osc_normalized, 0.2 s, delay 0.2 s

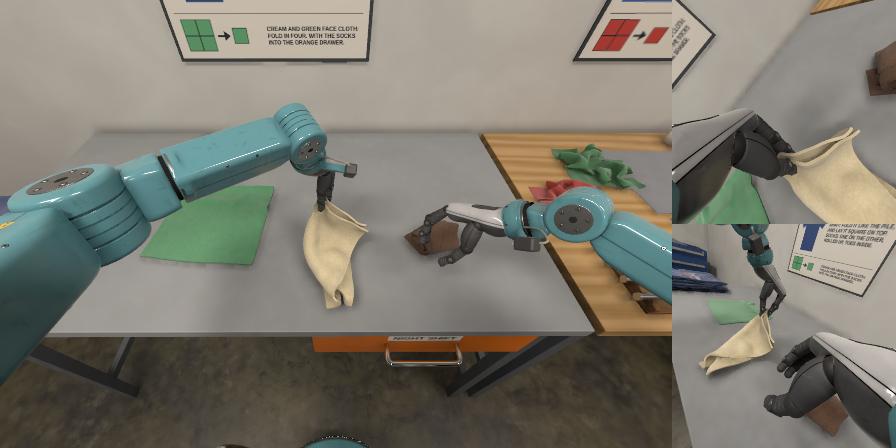R 463 -189 951, -14 42 -90, 88 47 8, 39, tips 15 20 124, 21 73 125, 4 75 125. L 593 27 948, -17 3 -98, -96 21 17, 0, tips 12 -36 126, 21 -49 125, 4 -52 126. Base. Head 0 49. Camera 134 0 1397, 66 0 -75, 0 -100 0

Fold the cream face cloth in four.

[0.086, 0.079, -0.008, 0.099, 0.072, -0.082, 0.16, 0.000, 0.000, 0.000, 0.000, 0.000, 0.000, 0.000, 0.000, 0.000, 0.000, 0.000, 0.000, 0.000, 0.000, 0.000, 1.00, 0.000, 0.000, 0.000, 0.000, 0.000, 0.000, 0.000, 0.000, 0.000, 0.000, 0.000, 0.000, 0.000, 0.000]
